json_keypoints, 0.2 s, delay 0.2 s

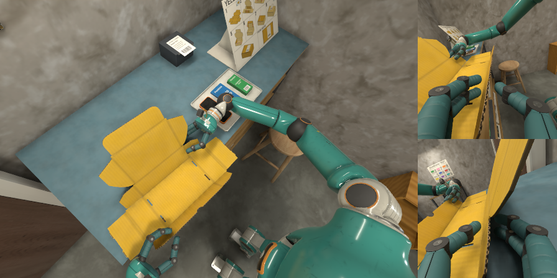R 565 -124 895, 2 98 -20, 95 -8 -30, 20, tips 0 -19 145, 12 19 146, -12 18 146. L 406 125 897, 4 -98 -19, -95 2 -32, 20, tips 0 20 145, 12 -17 146, -12 -17 146. Base. Camera 385 80 1552, 19 -39 -90, -78 -62 11
{"right": {"points": [562.4, -241.4, 918.8, 545.8, -122.3, 900.6, 583.9, -125.6, 888.6], "thumb": [0.0, -18.7, 145.2], "index": [11.5, 19.3, 146.4], "middle": [-11.5, 17.6, 146.4]}, "left": {"points": [401.1, 242.9, 920.4, 387.3, 125.7, 891.0, 425.1, 124.8, 903.8], "thumb": [0.0, 20.0, 145.5], "index": [11.5, -17.0, 146.2], "middle": [-11.5, -17.2, 146.4]}, "base": [0.0, 0.0, 0.000]}

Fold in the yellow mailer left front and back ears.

{"right": {"points": [558.4, -303.0, 921.8, 542.0, -184.2, 901.4, 580.1, -187.7, 889.6], "thumb": [0.0, -19.3, 145.2], "index": [11.5, 19.2, 146.3], "middle": [-11.5, 18.4, 146.4]}, "left": {"points": [401.5, 301.1, 920.1, 387.6, 184.0, 890.3, 424.7, 182.8, 903.7], "thumb": [0.0, 18.6, 145.7], "index": [11.5, -17.1, 146.2], "middle": [-11.5, -17.4, 146.1]}, "base": [-0.2, 0.0, 0.000]}
